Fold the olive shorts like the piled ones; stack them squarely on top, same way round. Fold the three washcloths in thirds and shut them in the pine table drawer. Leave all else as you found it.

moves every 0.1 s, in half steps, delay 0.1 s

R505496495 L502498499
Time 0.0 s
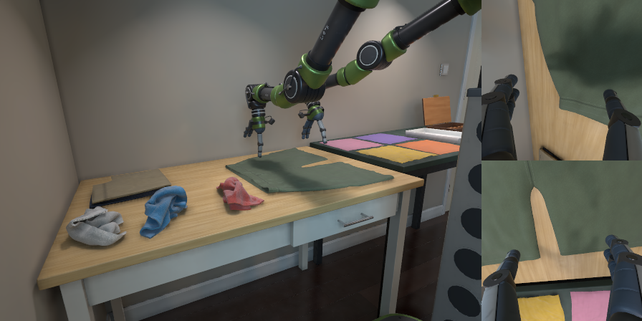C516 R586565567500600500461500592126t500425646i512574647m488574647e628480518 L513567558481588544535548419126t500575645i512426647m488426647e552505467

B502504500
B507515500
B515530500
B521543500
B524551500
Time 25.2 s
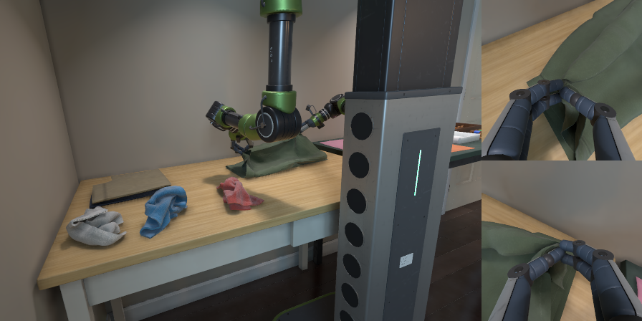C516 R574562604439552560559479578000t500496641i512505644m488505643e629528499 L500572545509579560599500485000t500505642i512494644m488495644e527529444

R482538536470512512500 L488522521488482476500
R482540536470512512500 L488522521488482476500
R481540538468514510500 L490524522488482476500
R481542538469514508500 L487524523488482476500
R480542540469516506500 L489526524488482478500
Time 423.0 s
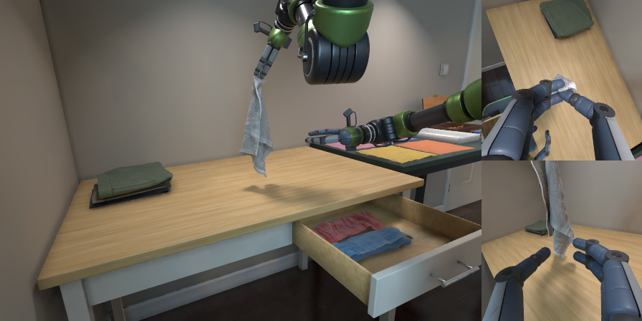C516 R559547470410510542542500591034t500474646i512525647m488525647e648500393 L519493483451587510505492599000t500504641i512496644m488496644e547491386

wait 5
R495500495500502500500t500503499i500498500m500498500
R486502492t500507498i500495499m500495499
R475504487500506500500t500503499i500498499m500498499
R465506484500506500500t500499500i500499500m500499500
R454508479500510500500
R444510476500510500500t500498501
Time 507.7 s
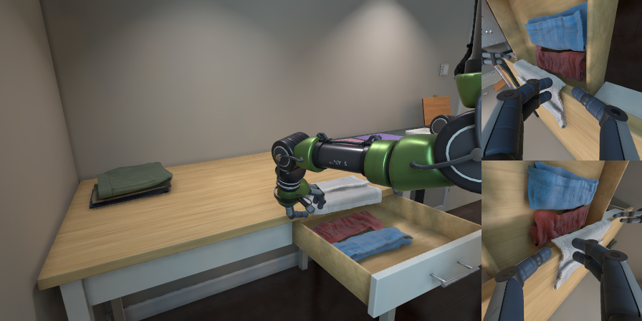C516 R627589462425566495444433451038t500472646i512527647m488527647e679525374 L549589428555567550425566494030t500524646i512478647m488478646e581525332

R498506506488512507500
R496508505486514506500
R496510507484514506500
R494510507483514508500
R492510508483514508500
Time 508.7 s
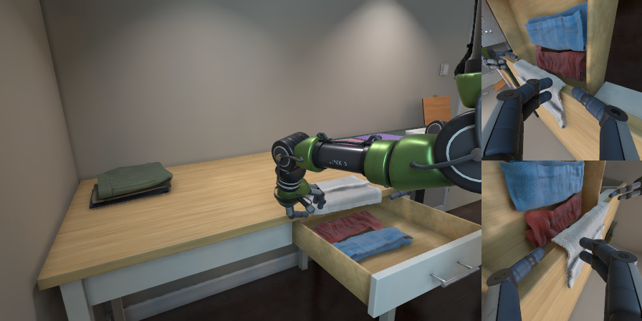C516 R624593466418558497445420477054t500464645i512535647m488535647e678525382 L549589428555567550425566494030t500524646i512478647m488478646e581525332

R486510506485514508500
R486510506483516508500
R486510506483516508500
R486508504483516508500
R488508505486514506500
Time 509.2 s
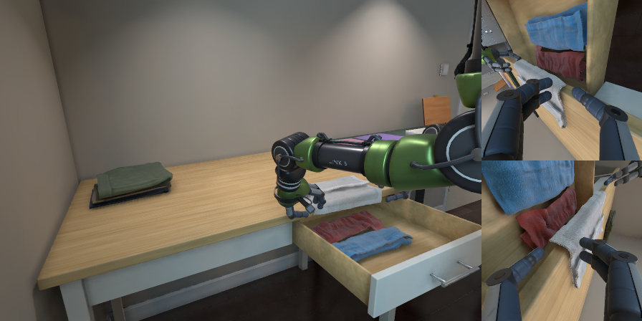C516 R621595467415553499447415491054t500464645i512535647m488535647e677525385 L549589428555567550425566494030t500524646i512478647m488478646e581525332

R491506504486512506500
R491504504490510506500
R487502503
R479500502498504501500
R473498501
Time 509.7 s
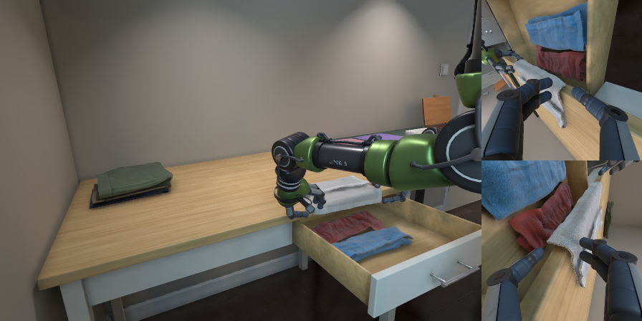C516 R619596468413550501450413500054t500464645i512535647m488535647e676525388 L549589428555567550425566494030t500524646i512478647m488478646e581525332

R469498498
R466498495
R465498490
R468498487
R473498486
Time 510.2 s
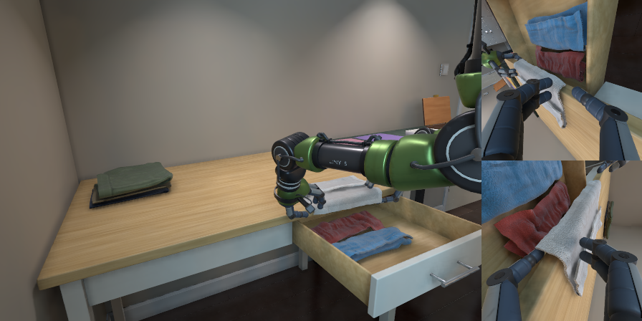C516 R612595468414550501450414501054t500464645i512535647m488535647e676525388 L549589428555567550425566494030t500524646i512478647m488478646e581525332

R481496486
R489496487
R497494487
R502492486
R504490487
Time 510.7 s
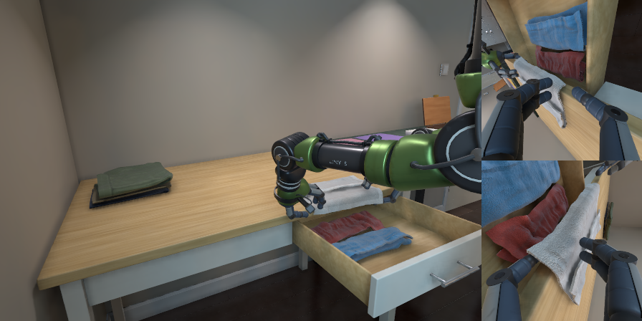C516 R610595465414550502450414501054t500464645i512535647m488535647e676525387 L549589428555567550425566494030t500524646i512478647m488478646e581525332

R506486487
R505484489
R505480491
R504482493
R502484494
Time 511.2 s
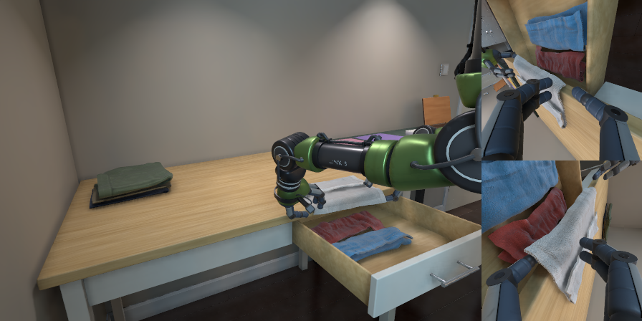C516 R611592463414550502450414500054t500464645i512535647m488535647e677525384 L549589428555567550425566494030t500524646i512478647m488478646e581525332

hold
R501494496
hold
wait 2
R501498496499496498500t500502500i500498500m500498500
R502496492499492496500t500508499i500494499m500494499
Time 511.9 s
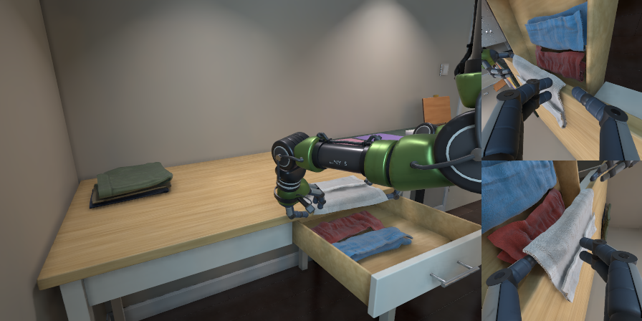C516 R611591463414550501450414501054t500464645i512535647m488535647e677525383 L549589428555567550425566494030t500524646i512478647m488478646e581525332

R503496490500488494500t500502500i500498500m500499500
R505496489502488494500t500510498i500492499m500492499
R505498489502486492500t500502500i500497500m500497500
R506498487500488492500t500505500i500496500m500496500
R505500489500486492500t500512497i500490498m500491498 L501498498
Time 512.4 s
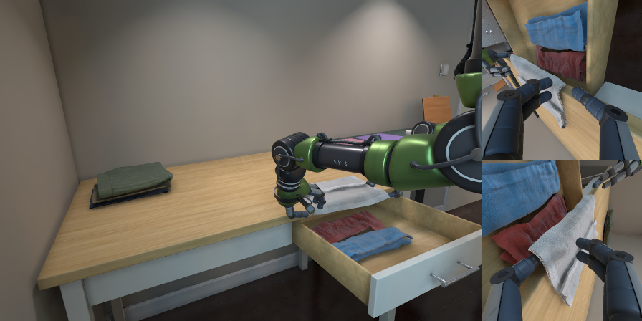C516 R612590461416554495446416497039t500472645i512528646m488528646e677525384 L549589428555567550425566494030t500524646i512478647m488478646e581525332

R505500489500486492500t500504501i500496501m500496501
R505498489500486492500t500502501i500496501m500496501
R505498489500488494500t500501500i500498500m500498500
R507500491501492496500t500512496i500490497m500490497
R505504495t500504501i500495500m500495500
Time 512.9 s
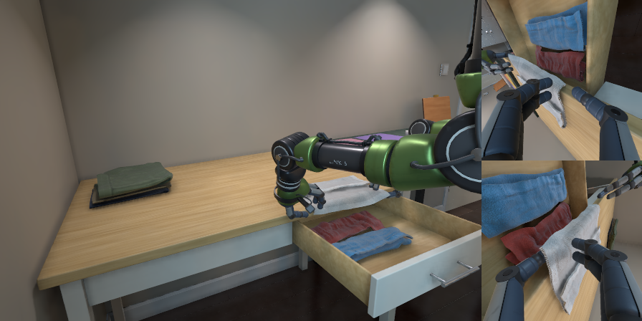C516 R613591459420558488442419492027t500478644i512522646m488522646e676525385 L549589428555567550425566494030t500524646i512478647m488478646e581525332

R505506497501498498500t500501502i500497501
R504506499t500498502i500500501m500500501
R504506499t500510496i500492497m500492497
R504506499t500505500i500495500m500496500
R504506499
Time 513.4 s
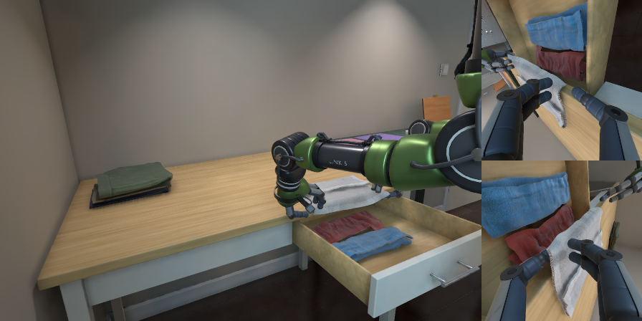C516 R613592459420559487442419491011t500486643i512514645m488515645e676525385 L549589428555567550425566494030t500524646i512478647m488478646e581525332

R504506499t500500502i500499502m500499502
R504506499t500502501i500497501m500497501
R504506499m500496500
Rt500505498i500496498m500496498
Rt500510496i500492497m500493497
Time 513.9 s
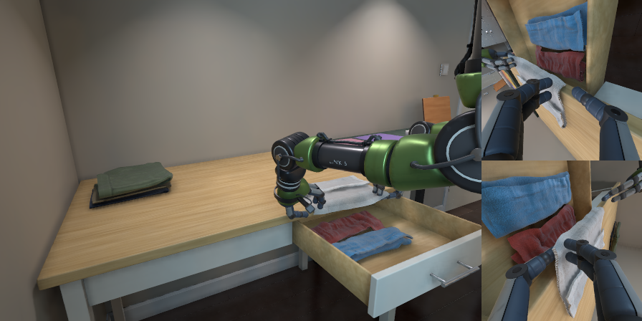C516 R614593459420559487442419491005t500489645i512511647m488511646e676525386 L549589428555567550425566494030t500524646i512478647m488478646e581525332

hold
Rt500509497i500493498m500493498
Rt500515492i500487494m500487495
Rt500522487i500481491m500482492
Rt500522486m500482491
hold
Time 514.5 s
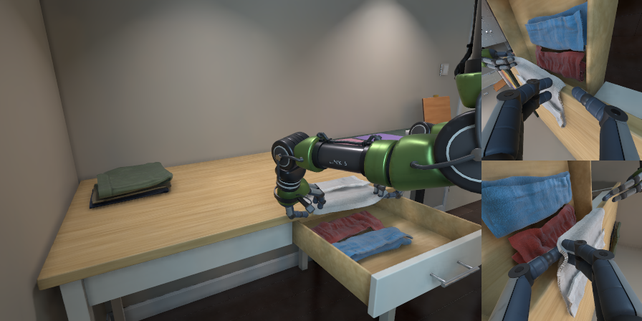C516 R614593459420559487442419491000t500493643i512508645m488508645e676525386 L549589428555567550425566494030t500524646i512478647m488478646e581525332

Ri500481491
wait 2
R504498499
R506498502
R512498503
R515498504
R519498505
R523498506
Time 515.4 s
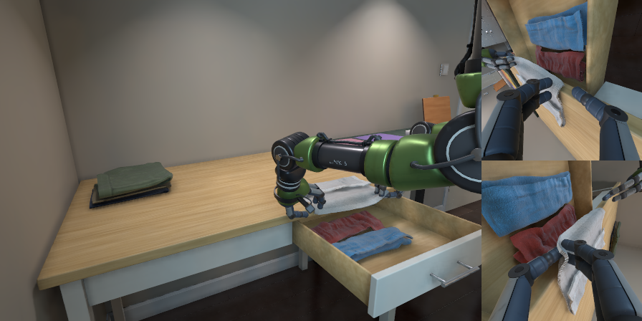C516 R616593460420559487442419491000t500494643i512508645m488508645e676525386 L549589428555567550425566494030t500524646i512478647m488478646e581525332

R523496506
R523496506
R523496508
R523498508
R519498507
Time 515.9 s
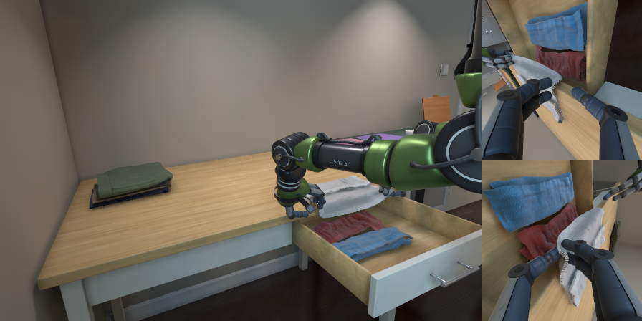C516 R620593461420559487442419491000t500494643i512508645m488508645e676525386 L549589428555567550425566494030t500524646i512478647m488478646e581525332

R517498505
R514498502
R510498501
hold
hold
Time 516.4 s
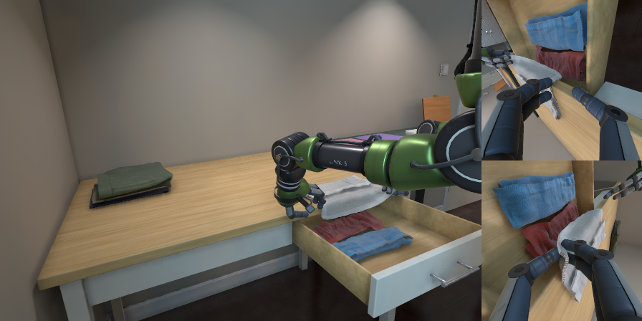C516 R623593462420559487442419491000t500494643i512508645m488508645e676525386 L549589428555567550425566494030t500524646i512478647m488478646e581525332

hold
hold
hold
hold
hold
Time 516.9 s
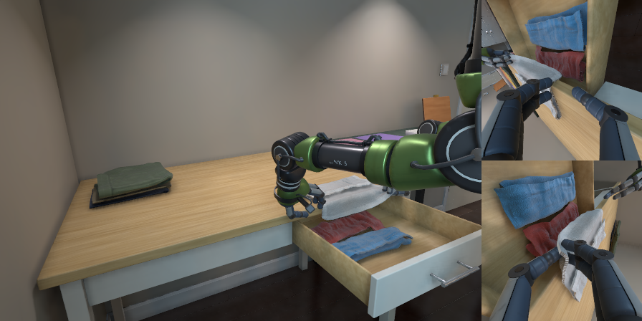C516 R623593462420559487442419491000t500494643i512508645m488508645e676525386 L549589428555567550425566494030t500524646i512478647m488478646e581525332

L504498499501494498500t500504500i500495500m500496500
L506498502499488496500t500512500i500487500m500487500
L512498503498480491500t500515500i500485500m500485500
L515498506499474489500i500488500m500488500
L518498509499468487500
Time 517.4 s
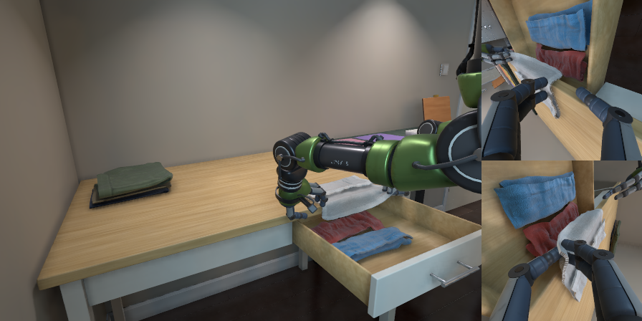C516 R623593462420559487442419491000t500494643i512508645m488508645e676525386 L550589429554566553428568489053t500536646i512466647m488466647e582525331

L520498510497466487500
L520500510498464485500
L520502510498464485500
L520502512498464485500
L519502514497466487500
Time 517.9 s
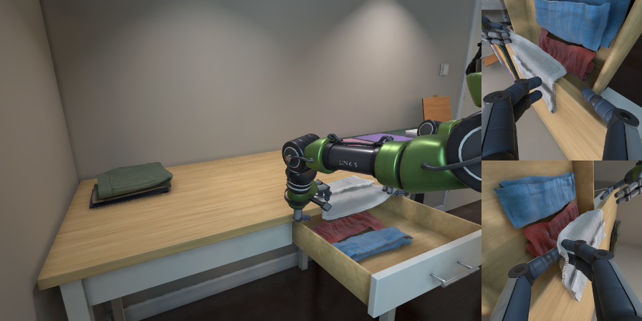C516 R623593462420559487442419491000t500494643i512508645m488508645e676525386 L553589431545561565440575471060t500540646i512462647m488462646e583524328

L517504513497466487500
L517504513497466487500
L517506513498464485500
L517506515498464485500
L517506515498464485500
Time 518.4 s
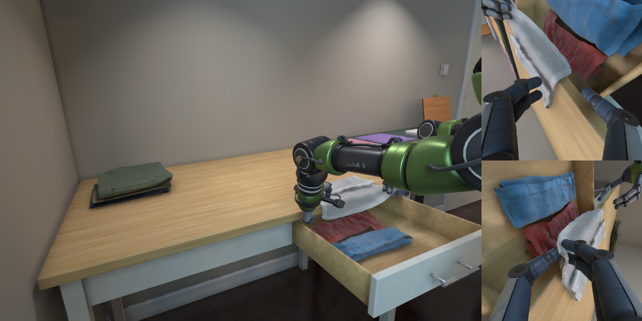C516 R623593462420559487442419491000t500494643i512508645m488508645e676525386 L556590434536559572454579459060t500540646i512462647m488462646e583524326

L517506515497466487500
L515506514497466487500
L513508514497466487500
L511508513497466487500
L511508513498464485500
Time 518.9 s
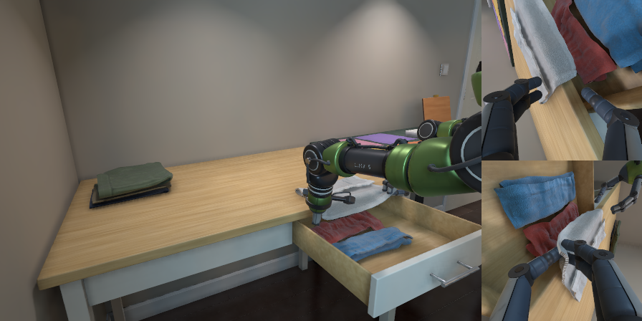C516 R623593462420559487442419491000t500494643i512508645m488508645e676525386 L559591438523558578473581448060t500540646i512462647m488462646e581524325

L509508513498464485500
L509508513497466487500
L505510512499476489500
L503510511500486494500
L497508512503494497500
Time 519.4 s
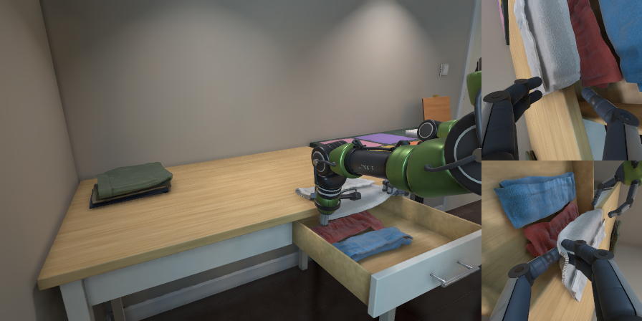C516 R623593462420559487442419491000t500494643i512508645m488508645e676525386 L560593440511557581491582443060t500540646i512462647m488462646e580524326

L495506511504498499500
L492506514506500500500
L491506518509502498500
L492506523509510498500
L495504526509518498500
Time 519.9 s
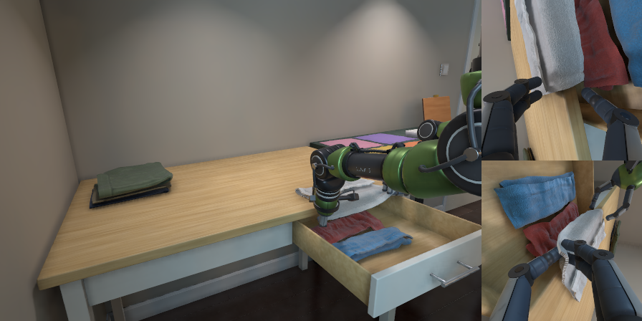C516 R623593462420559487442419491000t500494643i512508645m488508645e676525386 L559595444511554583493584446060t500540646i512462647m488462646e580524329

L503502526506526500500
L508500525506532500500
L512500524504534499500
L517500521504534499500
L519500520505534497500
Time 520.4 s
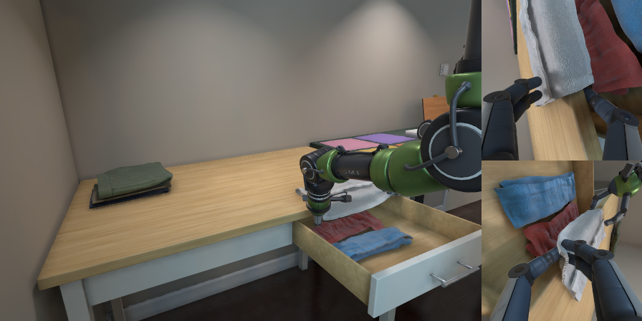C516 R623593462420559487442419491000t500494643i512508645m488508645e676525386 L560595449526551582484586452061t500540646i512462647m488462646e577525336

L520498516504536499500
L522498510502536499500t500499500
L522496504502536499500t500498500
L520496495500534500500
L520496489498532501500
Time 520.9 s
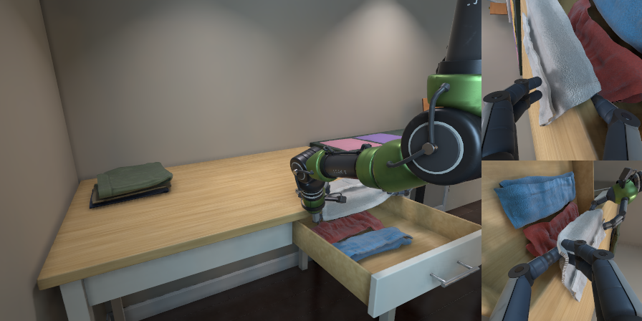C516 R623593462420559487442419491000t500494643i512508645m488508645e676525386 L564595451545548575475588459062t500541646i512462647m488462646e575525342

L517494482497530503500t500497500
L517492478497526503500
L513488475498522501500
L513486475498518501500t500497500
L511482476497516503500
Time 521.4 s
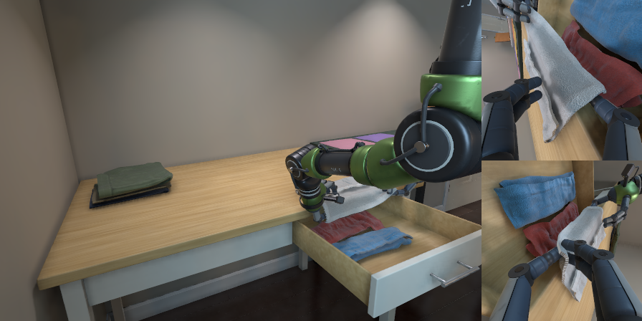C516 R623593462420559487442419491000t500494643i512508645m488508645e676525386 L567594448558550565467587463061t500540646i512462647m488462646e575525342

L510482478496514505500
L509482482496512505500
L508486486
L507490491t500501500
L504494495
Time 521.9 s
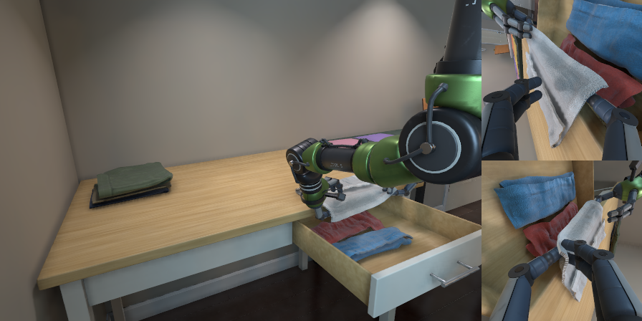C516 R623593462420559487442419491000t500494643i512508645m488508645e676525386 L569591444561553559462585464059t500538646i512462647m488462646e575525341

hold
Lt500501500
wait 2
L504502493505506505500t500498500i500502500m500501500
L510504488509512511500t500493499i500505500m500505500
L513508483515518514500t500498500i500501500m500501500
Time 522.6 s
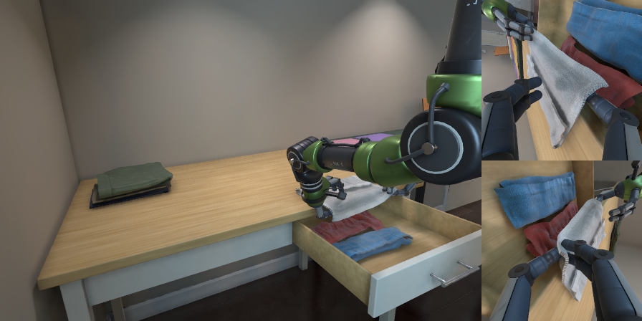C516 R623593462420559487442419491000t500494643i512508645m488508645e676525386 L570591443562553558460585465059t500538646i512462647m488462646e576525340

L512510480516520517500t500490498i500508499m500508499
L512510480518520517500t500497500i500503500m500503500
L510510480518520517500t500495500i500504500m500504500
L510510480518520517500t500488498i500510499m500510499
L507508481518520517500t500496500i500505500m500504500
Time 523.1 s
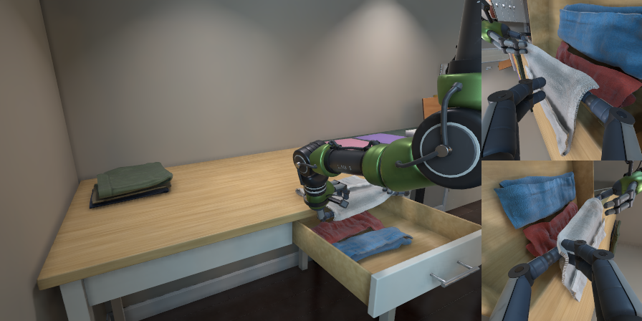C516 R623593462420559487442419491000t500494643i512508645m488508645e676525386 L572593440563554556447583480045t500530645i512468647m488468646e578525335

L505508483518520517500t500499501i500504500m500504500
L505508483518520517500t500499501i500502500m500502500
L505506483518520517500t500499501m500502501
L505504483518518517500t500496499i500503500m500502500
L502502484517518519500t500488496i500510498m500509498
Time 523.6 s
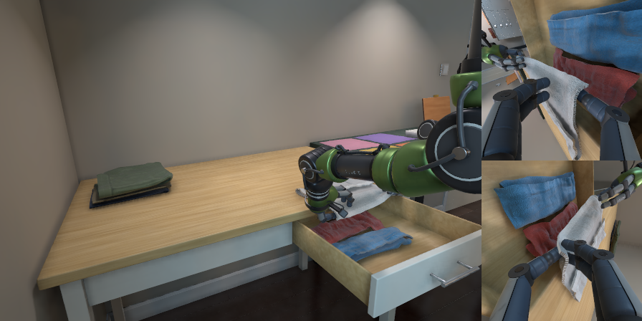C516 R623593462420559487442419491000t500494643i512508645m488508645e676525386 L573595437564555553436577498033t500525645i512475646m488475646e580525330

L502502486518518517500t500496500i500504500m500505500
L501500490513514514500t500498501i500504500
L501500490t500500502i500502501m500502501
L498498493t500498501i500503501m500504501
L498496493t500496500i500504500m500504500
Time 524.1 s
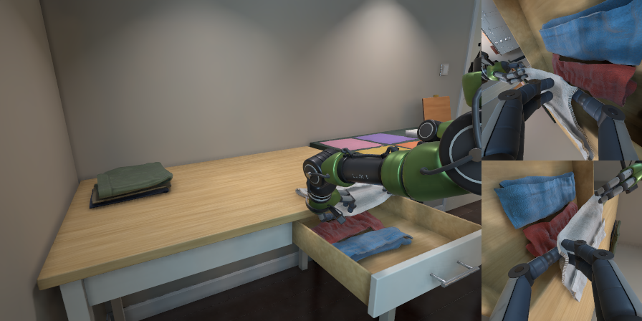C516 R623593462420559487442419491000t500494643i512508645m488508645e676525386 L573595435564556552430570511021t500519645i512481646m488480646e581524327

Lt500496500i500504500m500505500
L500496494t500496499i500503499m500503499
L497500495t500489496i500509497m500510497
L497502497t500496500i500504500m500505500
L496504499m500503501
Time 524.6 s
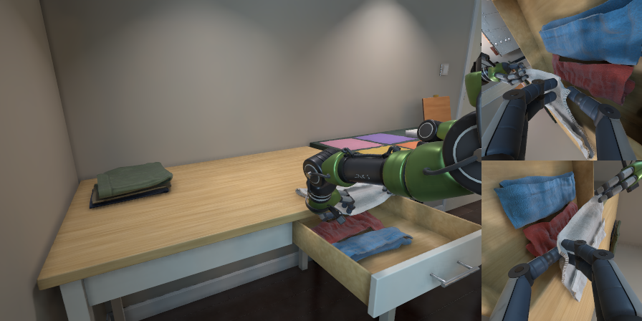C516 R623593462420559487442419491000t500494643i512508645m488508645e676525386 L573595434564556552430570511005t500510643i512488645m488488645e581524327

Lt500504502i500499501m500498501
Lt500493497i500506498m500506498
Lt500484492i500513495m500513494
Lt500476487i500518492m500519491
Li500516492
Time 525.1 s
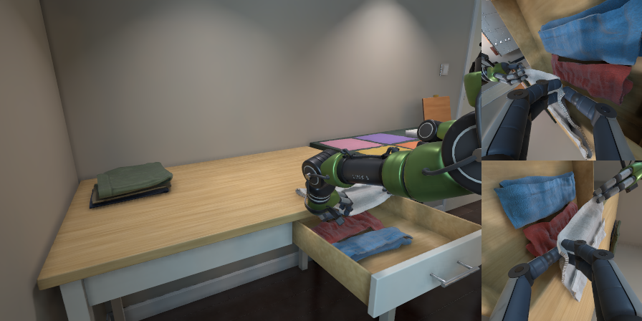C516 R623593462420559487442419491000t500494643i512508645m488508645e676525386 L572596434564556552430570511000t500506643i512492645m488492645e581524327

hold
Li500516492m500517492
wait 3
R500496500500502500500 L500496500497496497500
R500494500498504499500 L498492499493494496500
R499490502494506498500 L498488501488488492500
R498488501493508496500 L498484501482484489500
R497484503491510495500 L497480503477478487500
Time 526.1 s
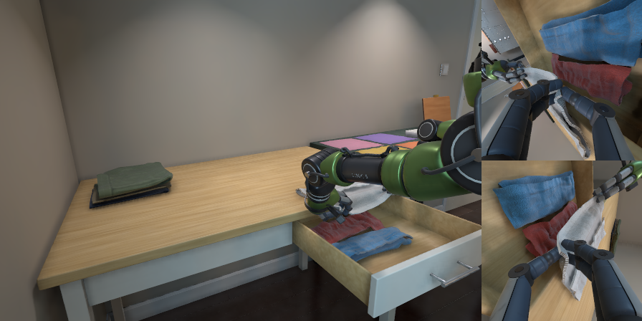C516 R623592463420559488441419493000t500494643i512508645m488508645e676525387 L572595434564557552431572505000t500505642i512493644m488493645e581524328

R497480503489512495500 L496476505471474484500
R496478505487512494500 L494474507467472483500
R496478505486514492500 L494472507468472481500
R494478507486514492500 L494472507466470480500
R494478507486514492500 L494472507466470480500
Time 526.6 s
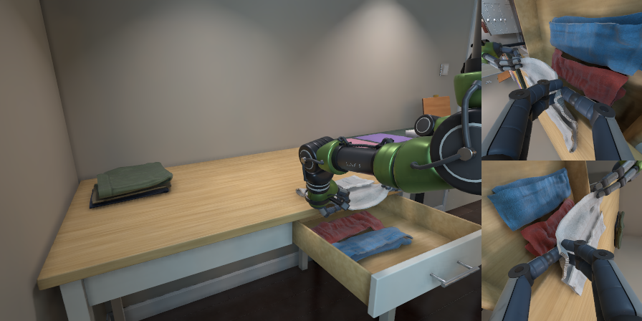C516 R622589464422562489438422505000t500494643i512508645m488508645e676525388 L571590435561560552441578480000t500505642i512493644m488493645e579525332

R494478507485514494500 L494474507466470480500
R494480507485514494500 L493474509466470480500
R494480507485514494500 L493476509466470480500t500481489
R493480509485514494500 L493476510466470480500
R495480509487514494500 L493478510466472480500
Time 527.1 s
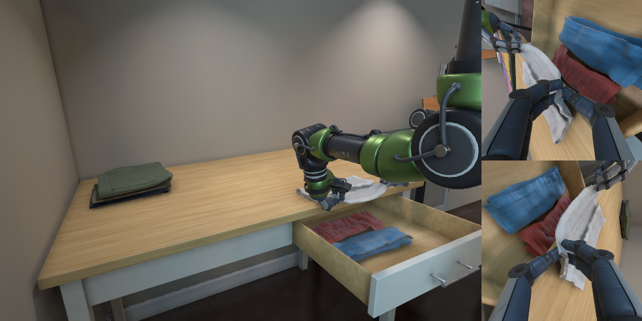C516 R621585465424564491435426518000t500494643i512507645m488508645e675525392 L570585437558563551459577451000t500505642i512493644m488493645e576525339

R493482510485514494500 L490478512468470481500
R493482510482522497500 L490478514472468480500
R490482514479530500500 L489476518477464479500
R491482518477536502500 L486478519481462478500
R490482520474540503500 L485478523484460477500
